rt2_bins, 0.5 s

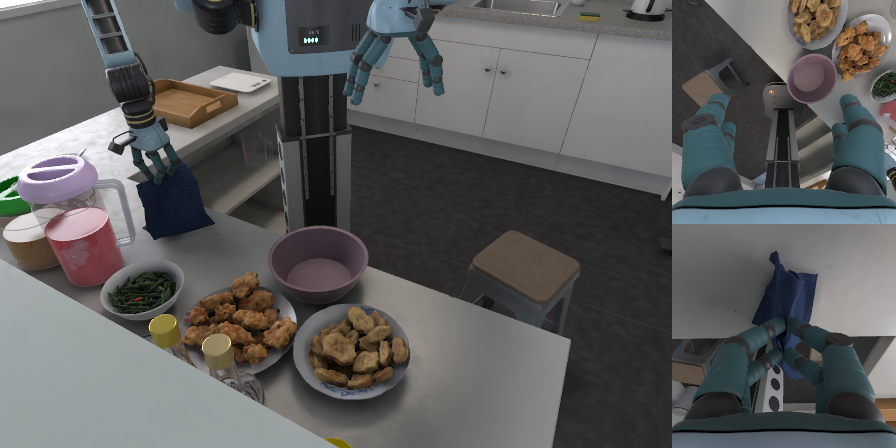R 143 -422 151, -6 5 -100, -71 -70 0, 0, tips 19 -5 131, 19 9 131, -19 5 127, -19 -9 127. L 495 -5 435, 0 0 -100, 0 -100 0, 112, tips 19 66 131, 19 -66 131, -19 -66 131, -19 66 131. Camera 1120 -270 678, -77 21 -60, 27 96 -1

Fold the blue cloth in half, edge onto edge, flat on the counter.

0 119 119 172 138 135 130 254 128 128 128 128 128 128 128 128 128 128 128 128 128 128 128 128 128 128 0 128 128 128 128 128 128 128 128 128 128 128 128
